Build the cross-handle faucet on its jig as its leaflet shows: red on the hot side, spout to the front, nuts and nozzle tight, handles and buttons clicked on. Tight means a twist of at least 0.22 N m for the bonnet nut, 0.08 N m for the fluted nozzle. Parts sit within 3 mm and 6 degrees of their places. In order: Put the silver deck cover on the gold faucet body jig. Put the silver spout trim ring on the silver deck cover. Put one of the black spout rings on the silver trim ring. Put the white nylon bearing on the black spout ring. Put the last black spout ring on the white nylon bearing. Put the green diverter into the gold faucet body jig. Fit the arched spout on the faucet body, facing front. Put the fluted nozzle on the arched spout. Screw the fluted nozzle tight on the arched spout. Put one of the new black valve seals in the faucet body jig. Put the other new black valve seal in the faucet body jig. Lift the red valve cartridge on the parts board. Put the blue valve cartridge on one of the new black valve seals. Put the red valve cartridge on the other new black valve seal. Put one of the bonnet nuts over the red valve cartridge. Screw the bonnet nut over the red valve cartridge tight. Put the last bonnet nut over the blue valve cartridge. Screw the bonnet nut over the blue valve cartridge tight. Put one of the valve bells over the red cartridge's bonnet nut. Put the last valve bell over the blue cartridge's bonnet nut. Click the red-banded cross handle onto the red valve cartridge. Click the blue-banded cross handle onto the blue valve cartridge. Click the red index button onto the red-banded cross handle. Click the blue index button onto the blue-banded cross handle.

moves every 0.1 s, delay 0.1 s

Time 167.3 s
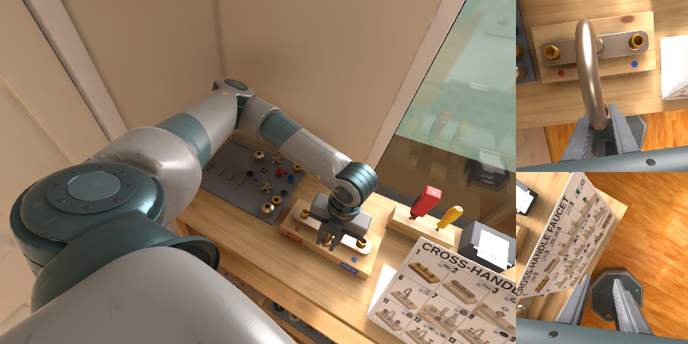C548 R622603250500600500478500402040e647536168 L547658325500600500585500447026e483580380 E547548

L500500509
L506500516
L510500521
L511500519
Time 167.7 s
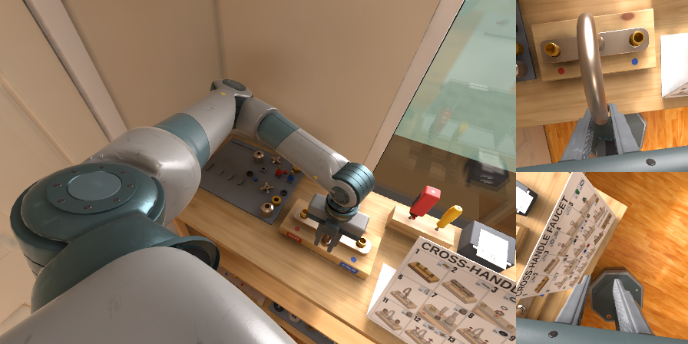C548 R622603250500600501478501402040e647537169 L546658326500600500585500447026e482579381 E547548

L509499512
L507499504
hold
hold
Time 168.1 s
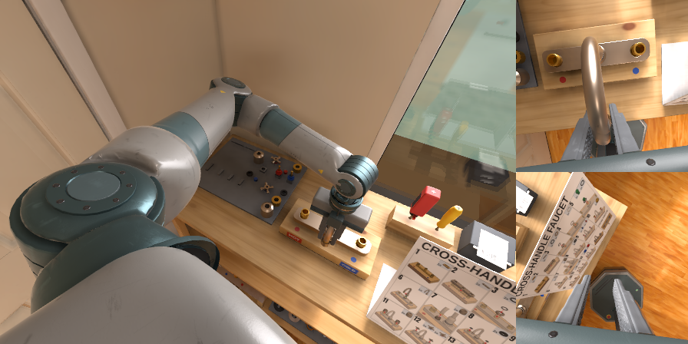C548 R622603250500600500478500402040e647536168 L550658330500600500585500448026e482578381 E547548

hold
L496499493
L491499486
L487499480
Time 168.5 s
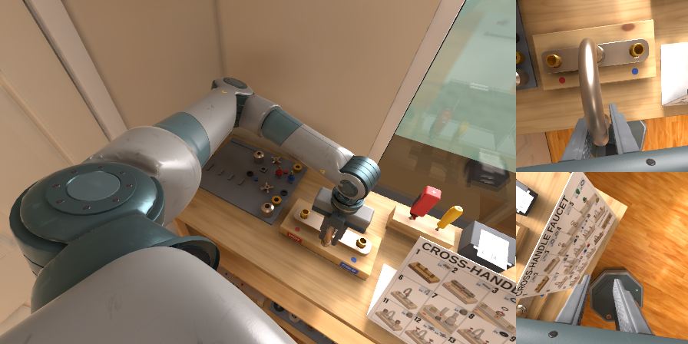C548 R622603250500600500478500402040e647536168 L550658330500600500585500447026e483579380 E547548

L487499478
L490499483
L494499489e504500499
hold
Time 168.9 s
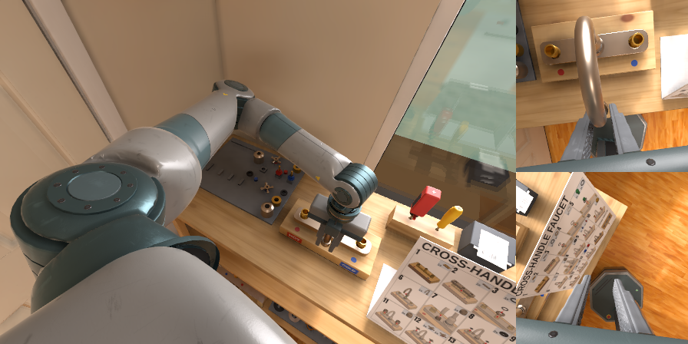C548 R622603250500600500478500402040e647536168 L547658324500600501585500447026e483580380 E547548

hold
hold
hold
L499500502
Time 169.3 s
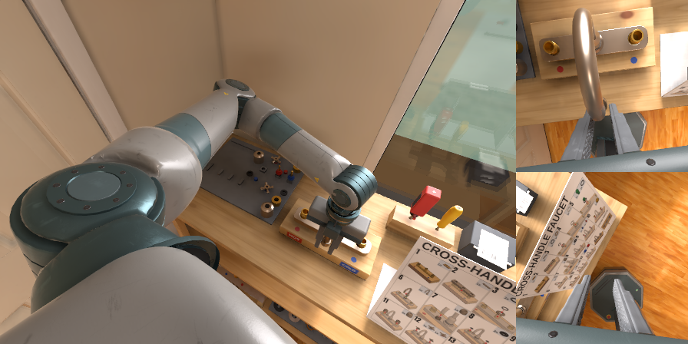C548 R622603250500600500478500402040e647536168 L546657323500600500585500448026e484579380 E547548

L499500505
L501500510
L504499513
L506499515
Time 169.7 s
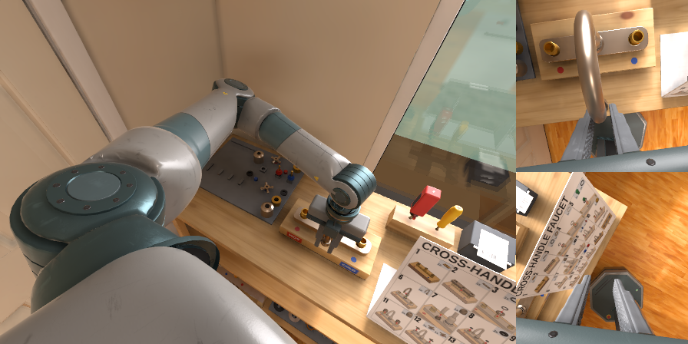C548 R622603250500600500478501402040e647536168 L546657325500600500585500447026e483579380 E547548

L507499514
L507499510
L504499504
L500499496
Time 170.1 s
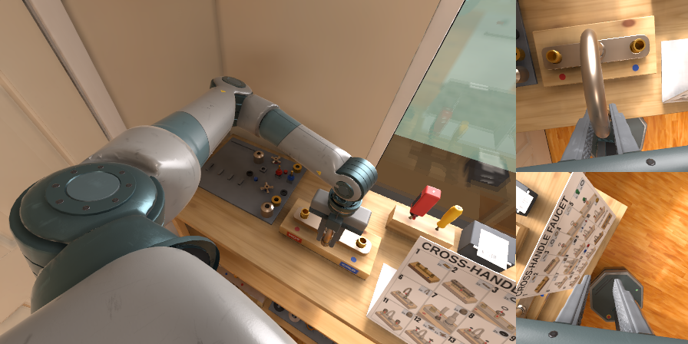C548 R622603250500600500478501402040e647536168 L549657329500600500585500447026e482578381 E547548

L495500490
L492500486
L490500485
L491499489
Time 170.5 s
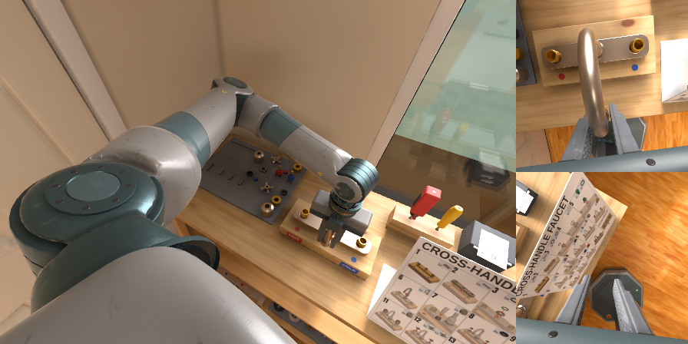C548 R622603250500600500478500402040e647536168 L548657327500600500585500448026e483578380 E547548

L493499495
L498499503
L502499509
L506499513
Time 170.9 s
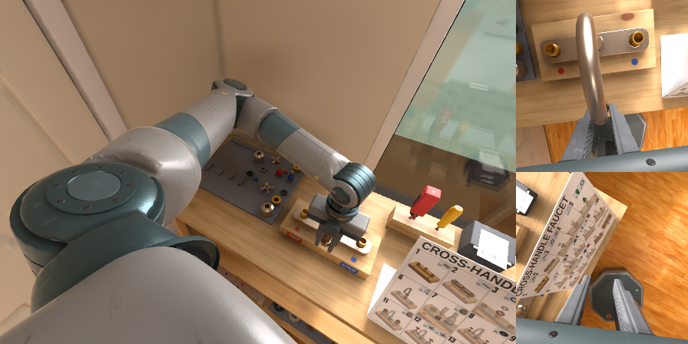C548 R622603250500600500478500402040e647536168 L546657325500600500585500447026e483579380 E547548

L508499515
L507500511
L505500505
L500499496
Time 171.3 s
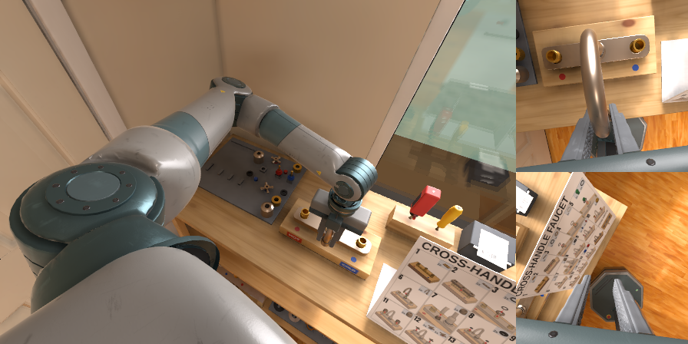C548 R622603250500600500478501402040e647536168 L548657328500600500585500447026e482578381 E547548

L495499490
L491499485
L490499485
L491499489
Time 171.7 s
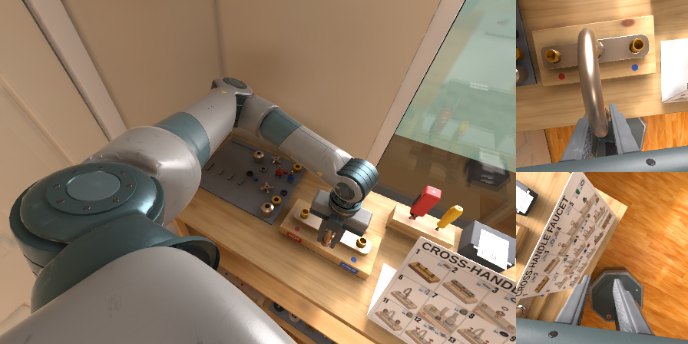C548 R622603250500600500478500402040e647536168 L548657327500600500585500448026e483579380 E547548

L493499495
L498500503
L502500509
L506500514
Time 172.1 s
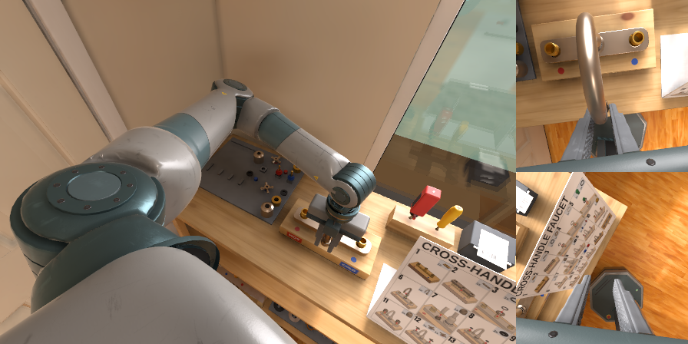C548 R622603250500600500478501402040e647536168 L546657325500600500585500447026e482579380 E547548

L508499515
L507499511
L505499505
L500499496
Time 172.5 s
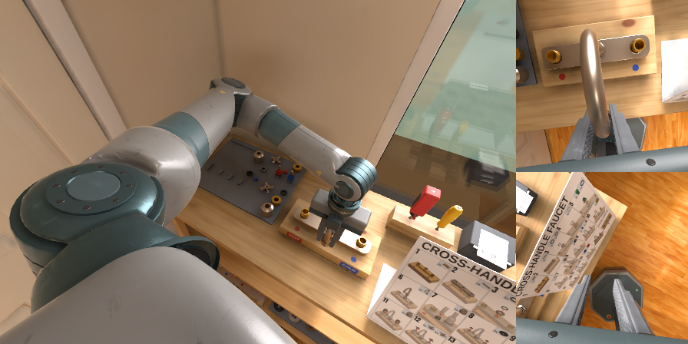C548 R622603250500600500478501402040e647536168 L548657329500600500585500447026e482578381 E547548

L495499490
L492499486
L490499485
L491499489
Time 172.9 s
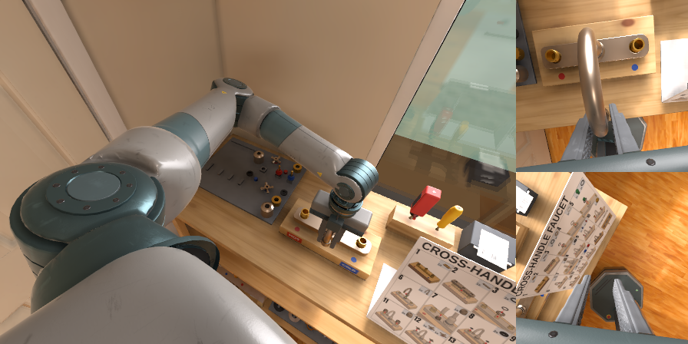C548 R622603250500600500478500402040e647536168 L548657327500600500585500448026e483579380 E547548

L493500495
L498500503
L502500509e498494502
L506499513
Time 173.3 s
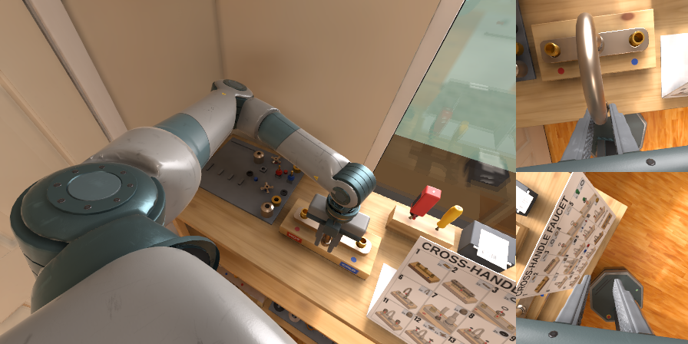C548 R622603250500600500478501402040e647536168 L546657325500600500585500447026e482580380 E547548

L508499515
L507499511
L505499505
L500499496
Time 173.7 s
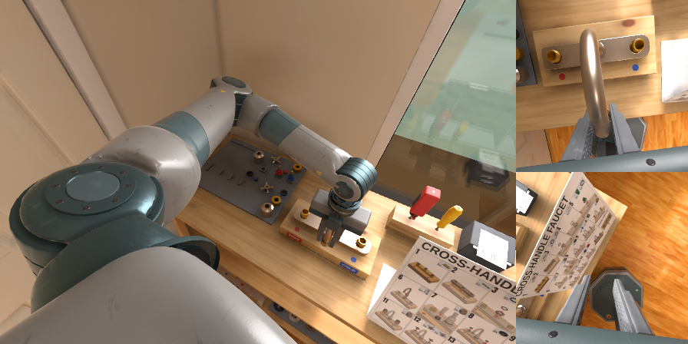C548 R622603250500600500478500402040e647537168 L549658329500600500585500447026e482578381 E547548

L495499490
L491499485
L490499485500501500500
L492499489500505500500
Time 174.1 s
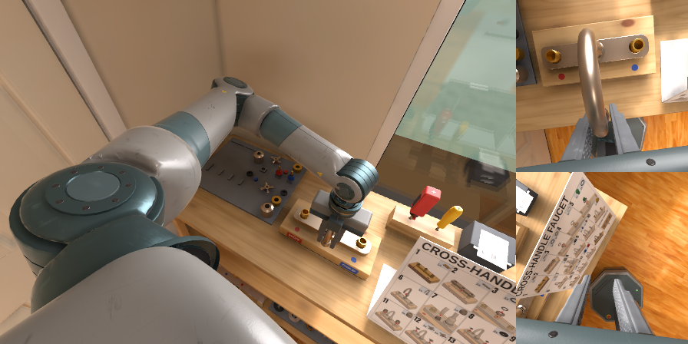C548 R622603250500600500478500402040e647536168 L548658327500600500585500448026e483578380 E547548

L496500496500509500500
L498500501500512500500
L499500503500513500500
L500499503500510500500
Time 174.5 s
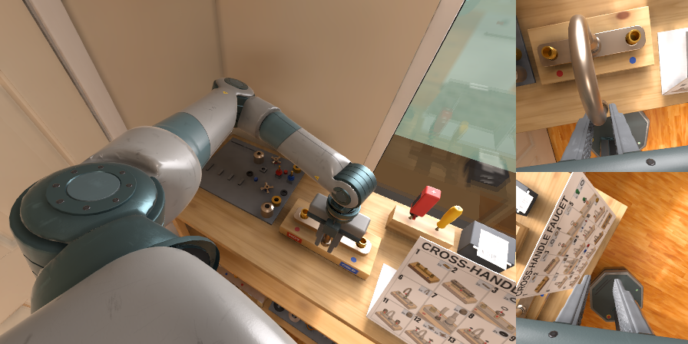C548 R622603250500600500478501402040e647537168 L547658325500600500581500441026e483579380 E547548

hold
hold
L499499500500501500486
hold
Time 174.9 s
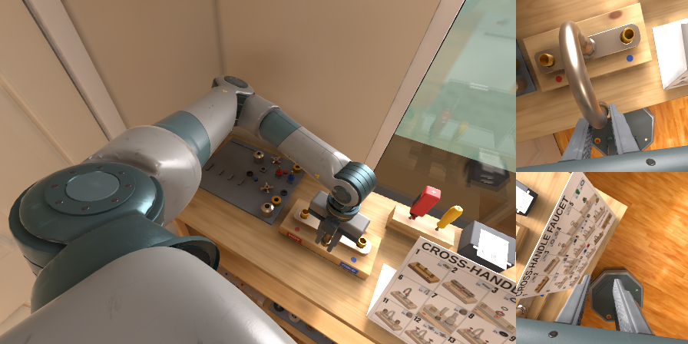C548 R622603250500600500478500402040e647536168 L547658326500600500576500435026e483578381 E547548

hold
hold
hold
hold
hold
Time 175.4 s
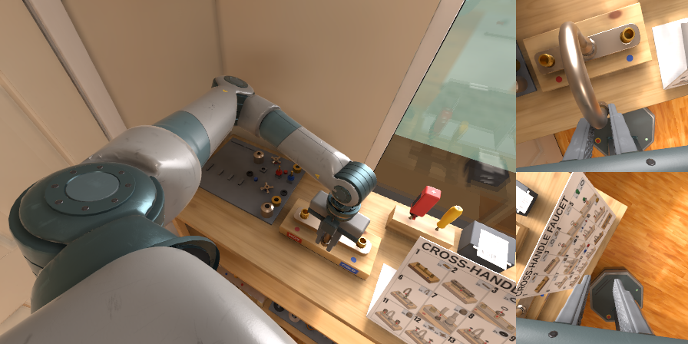C548 R622603250500600500478500402040e647536168 L547658326500600500575500434023e483578381 E547548

hold
L499499499500499500500
L499499499500494500500
L499500499500488500500
L499500499500483500500
L499500499500481500500
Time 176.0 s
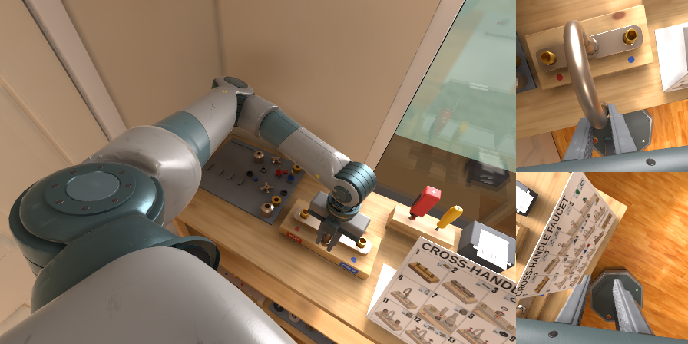C548 R622603250500600500478500402040e647536168 L547658326500600500580500440023e483578380 E547548

L500500499500481500500
L500500499500481500500
L499500499500486500500
hold
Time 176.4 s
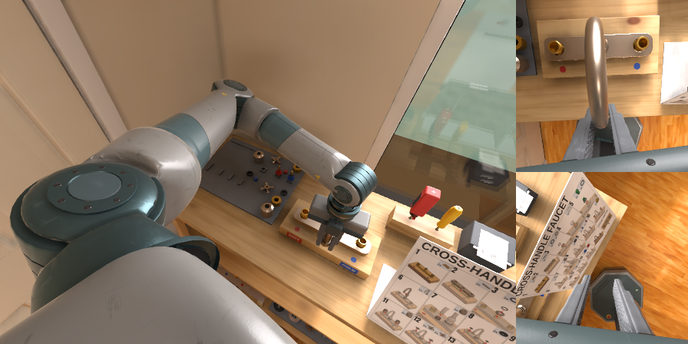C548 R622603250500600500478500402040e647537168 L547658326500600500590500457023e483580380 E547548

hold
hold
hold
L499500500500499500514
L499500500500499500503
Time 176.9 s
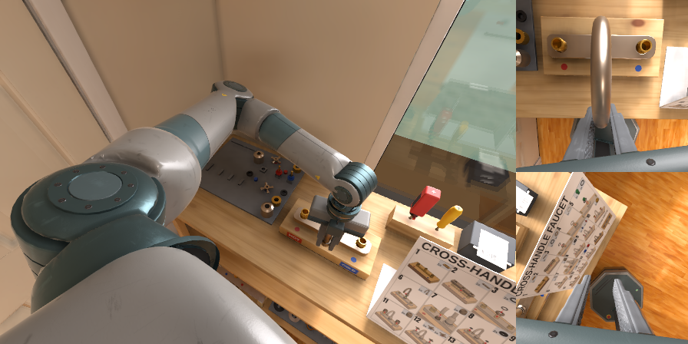C548 R622603250500600500478500402040e647537168 L547658325500600500592500460023e483580380 E547548

hold
hold
hold
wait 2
L492499489
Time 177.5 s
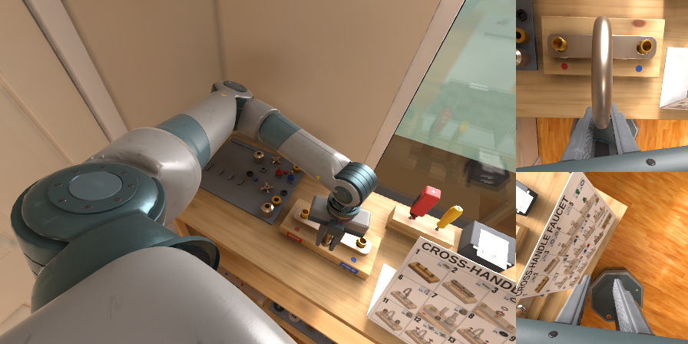C548 R622603250500600500478500402040e647536168 L547658326500600500592500461026e483580380 E547548

L486497480
L486487479
L488477487
L484473501
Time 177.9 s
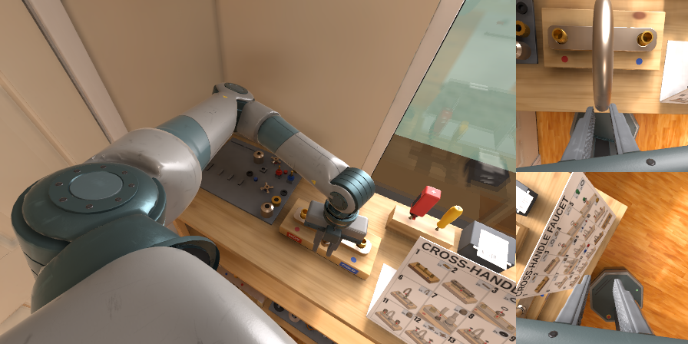C548 R622603250500600500478500402040e647536168 L544657321500600500592500461026e483581379 E547548

L474477514
L463493528e451483511
L459508539
L467521551
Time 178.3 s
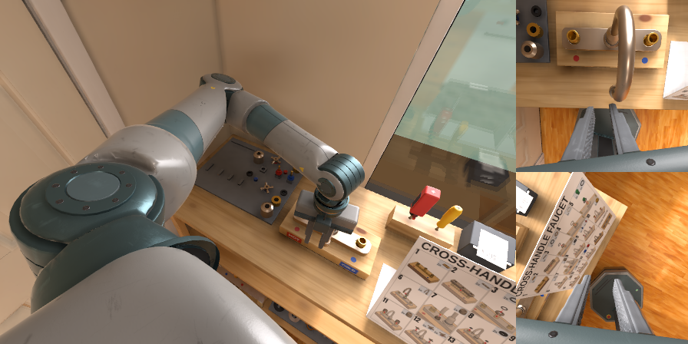C548 R622603250500600501478501402040e647537169 L538650324500600500592500461026e476577382 E547548

L478528560
L489530566
L494531569501500500514
L496532569
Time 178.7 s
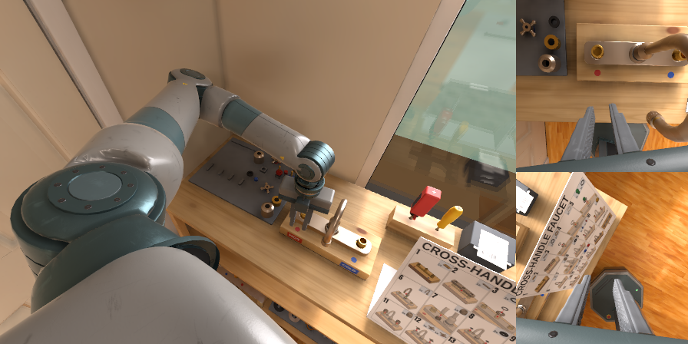C548 R622603250500600501478501402040e648537168 L530659344500600499592500461027e459575383 E547548

L496532569
L495532569
L495531569
L495531569
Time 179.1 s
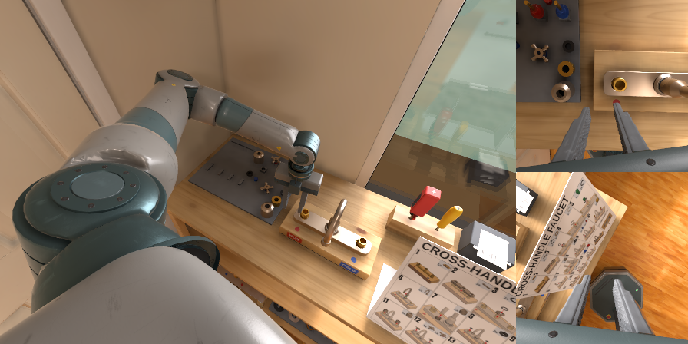C548 R622603250500600500478500402040e647537168 L529669365500600500592500461040e451575383 E547548

L496531570
L496531569e508507499
L497531567e513509499
L497526558e517508500
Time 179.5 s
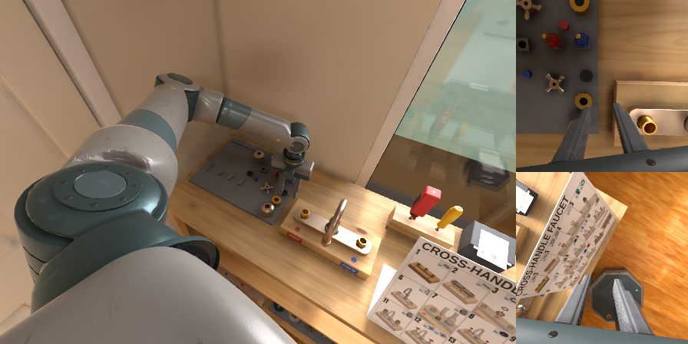C548 R622603250500600500478501402040e647536168 L528678384500600500592500461040e450577382 E547548

L498521546
L499512529
hold
L500501504
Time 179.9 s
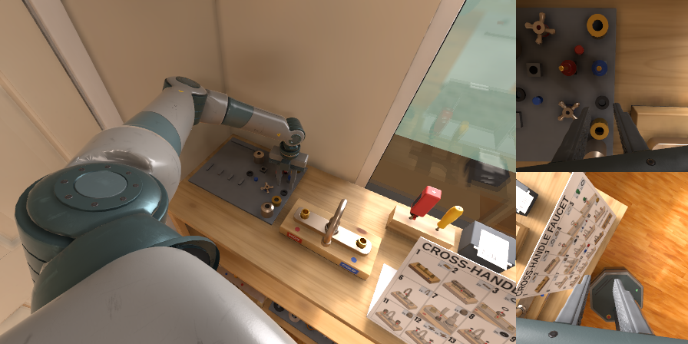C548 R622603250500600500478500402040e647536168 L528686401500600500592500461040e454579382 E547548

hold
hold
hold
hold
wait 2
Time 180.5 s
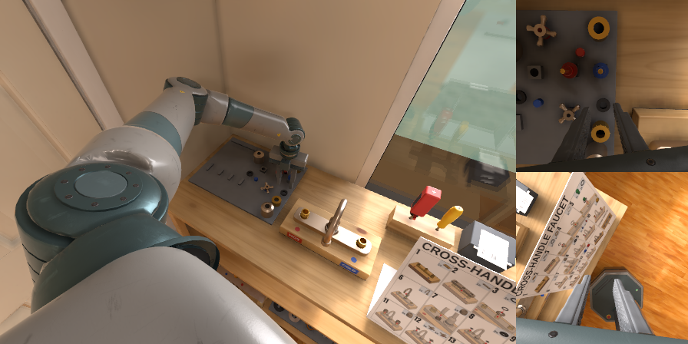C548 R622603250500600500478500402040e647536168 L528686402500600500592500461040e454579382 E547548

L500498499
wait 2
L500511497
L500522495499500500500
L500531495
L500530497
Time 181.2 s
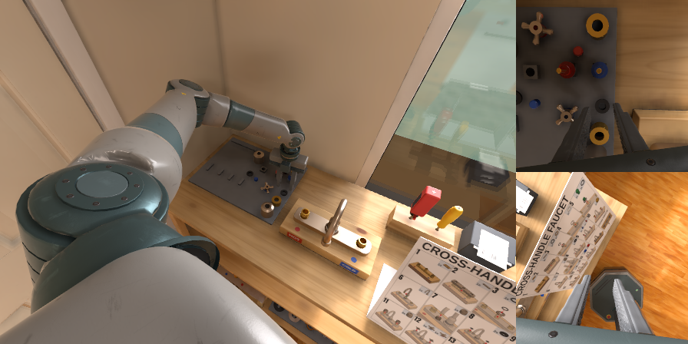C548 R622603250500600500478500402040e647536168 L528690401500600500592500461040e455580382 E547548

L500523498
L499515499
hold
hold
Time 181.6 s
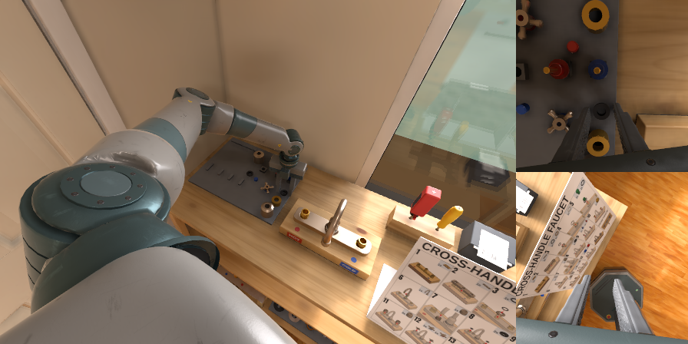C548 R622603250500600500478500402040e647536168 L528697401500600499592500461040e458585380 E547548

hold
L500499499500501500493
hold
hold
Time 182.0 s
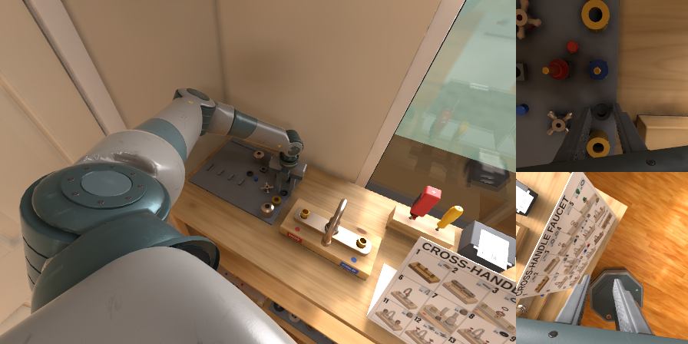C548 R622603250500600500478500402040e647536168 L528698401500600499592500461038e458585380 E547548

hold
L499499499501500500497
hold
hold
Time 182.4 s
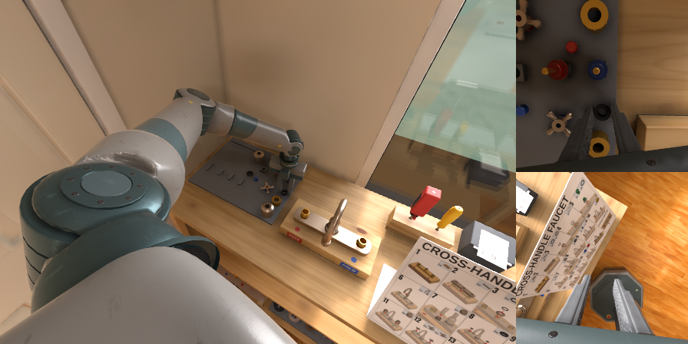C548 R622603250500600500478500402040e647536168 L528698401500600500592500460030e458585380 E547548

hold
hold
L500499499500500500491
hold
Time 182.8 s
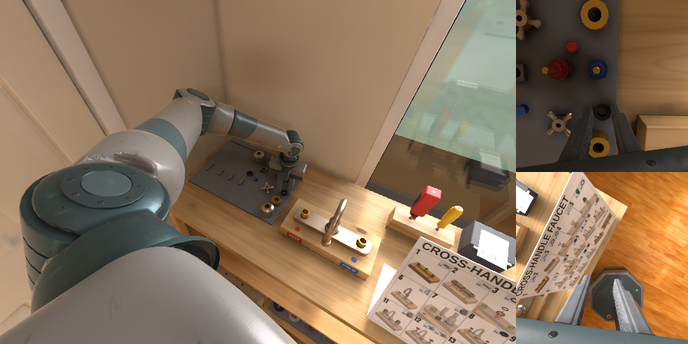C548 R622603250500600500478500402040e647536168 L528698401500600500592500460030e458585380 E547548

L500496499
L499482499
L499468499
L499468500500499499490
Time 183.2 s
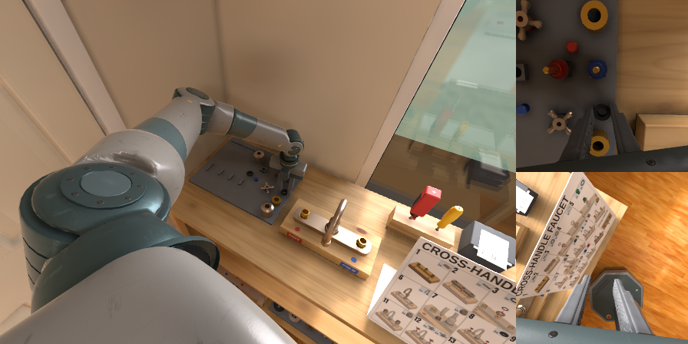C548 R622603250500600500478500402040e647536168 L528696401500600500592500460028e458585380 E547548

hold
L499491499499500500500
hold
hold
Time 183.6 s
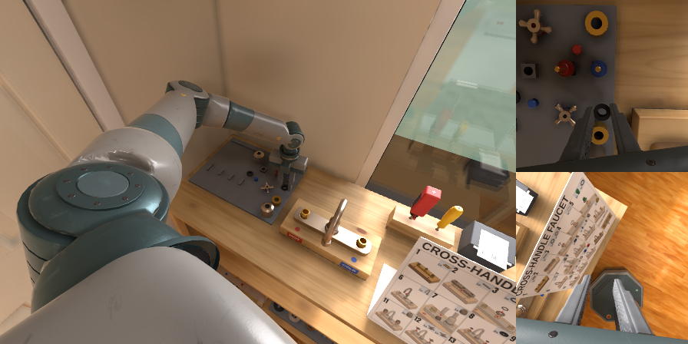C548 R622603250500600500478500402040e647536168 L528689401500600500592500461028e455581381 E547548

hold
L504492488
L509485477
L515476463
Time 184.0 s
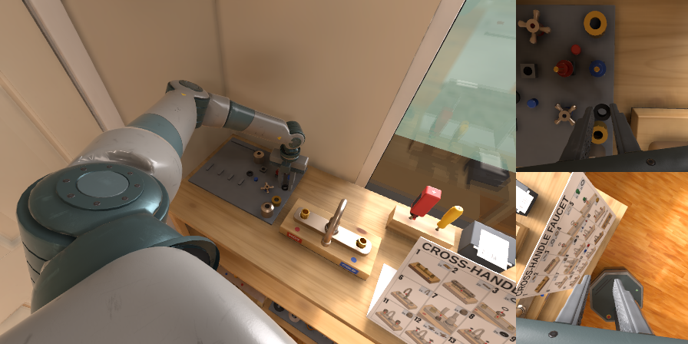C548 R622603250500600500478500402040e647536168 L529688400500600500592500460028e455581381 E547548

L518471455
L521468449
L522467447500500500500
L522472445
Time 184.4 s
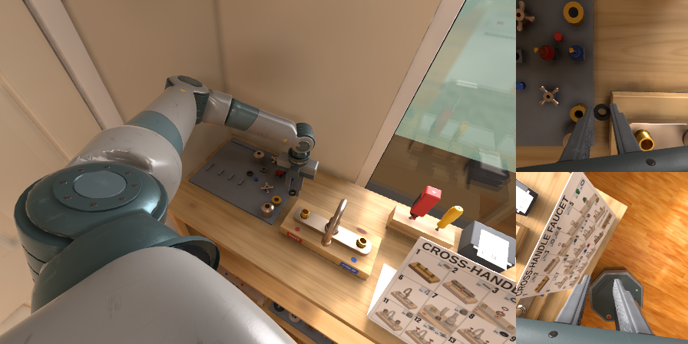C548 R622603250500600500478500402040e647536168 L534680386500600500592500460028e456578382 E547548

L522479445
L519491452e524503500
L515502463
L508506477
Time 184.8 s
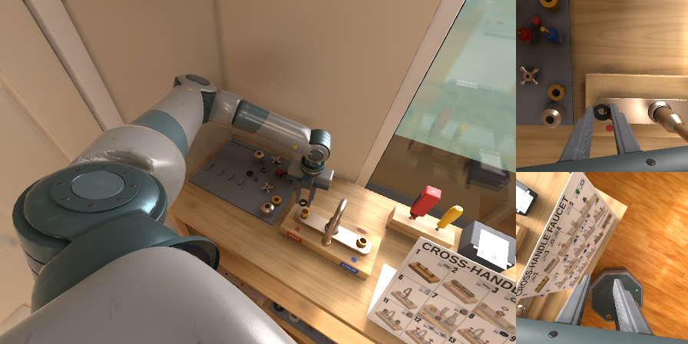C548 R622603250500600500478500402040e647536168 L541674370500600501592500461028e461578383 E547548

L504505488
hold
hold
hold
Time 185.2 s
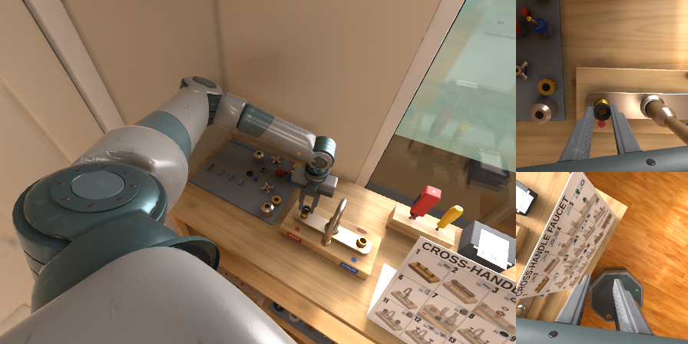C548 R622603250500600500478500402040e647536168 L543675366500600500592500461028e464579382 E547548

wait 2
L499501499500499500500
L499505499
L499508499
L499508500
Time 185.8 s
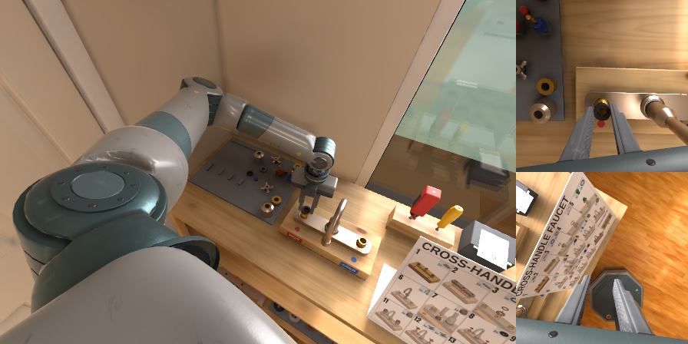C548 R622603250500600500478500402040e647536168 L543676366500600500592500461028e464579382 E547548

L499506500
hold
hold
L499502499500500500515
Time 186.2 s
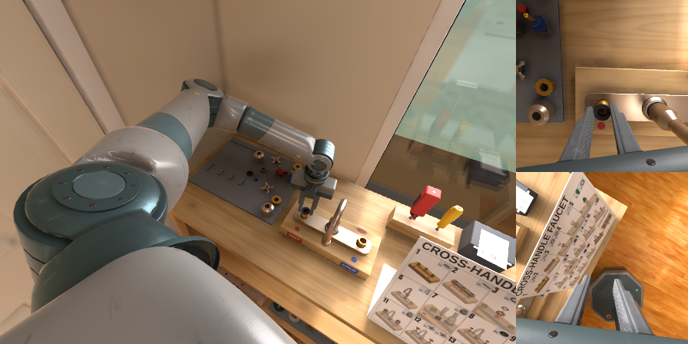C548 R622603250500600500478500402040e647536168 L543678366500600500592500461028e464580382 E547548

L500501499500500500511
hold
hold
hold
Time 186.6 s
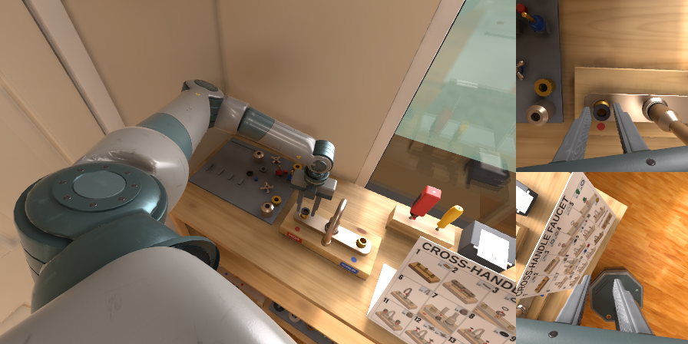C548 R622603250500600500478500402040e647536168 L543679366500600500592500461039e464581382 E547548

hold
L499493500
L498488501
L491483510500499500500
L482483520500498500500
L470489535500496500500
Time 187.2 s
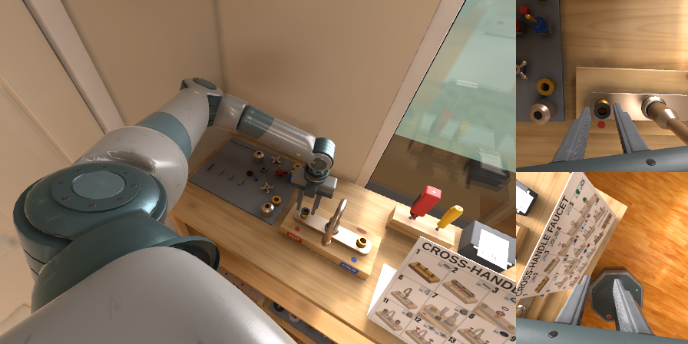C548 R622603250500600500478500402040e647536168 L542676367500600500592500461039e463579382 E547548

L461496545500494500500
L455505551500493500500
L453509554500493500500
L453512554500493500500
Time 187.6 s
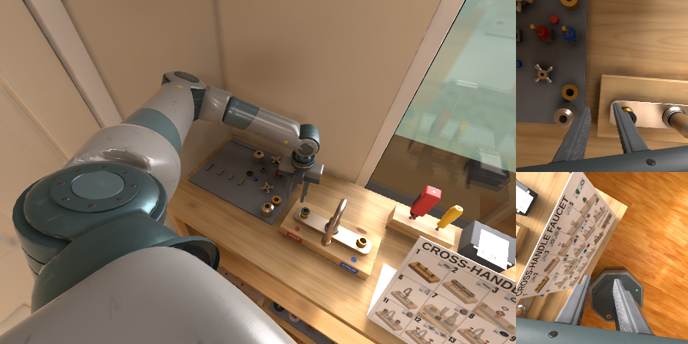C548 R622603250500600500478501402040e647536168 L532674379500600500594500466039e453576383 E547548

L453512555501493500500e470494496
L453513555501493500500e475496496
L453513555501494500500e479497496
L453513555501494500500e484498497
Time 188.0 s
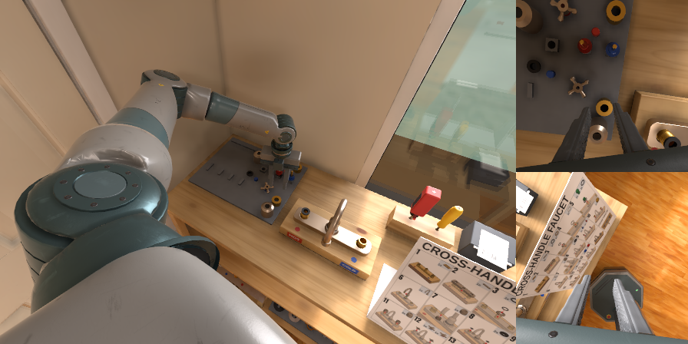C548 R622603250500600500478500402040e647536168 L518678396500600500596500473039e442574381 E547548

L453512554501494500500
L453512554501493500500
L455512552501493500500
L461510545501494500500
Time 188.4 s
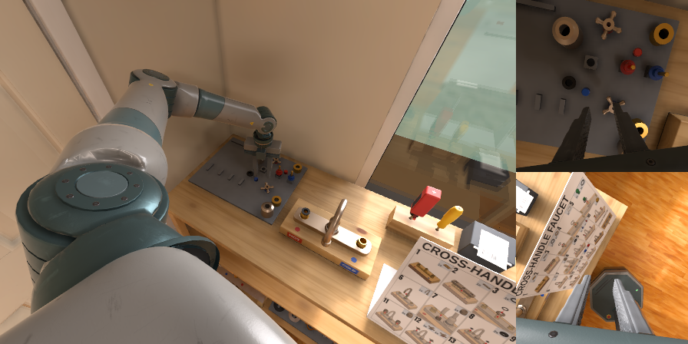C548 R622603250500600500478500402040e648536168 L504683414500600500598500480039e437574380 E547548

L469507536501495500500
L480504522
hold
hold
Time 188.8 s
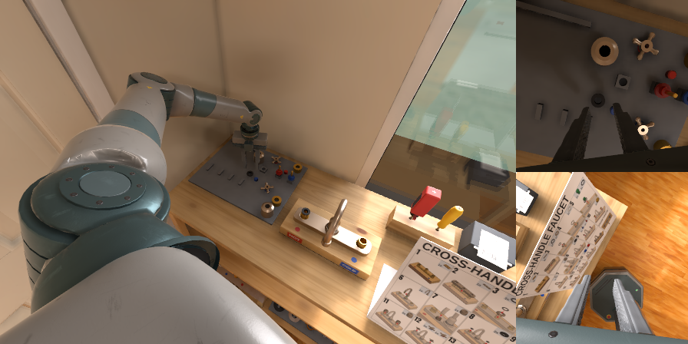C548 R622603250500600500478500402040e648536168 L493686426500600500599500486039e436575380 E547548

hold
hold
hold
L500511499
L500522499
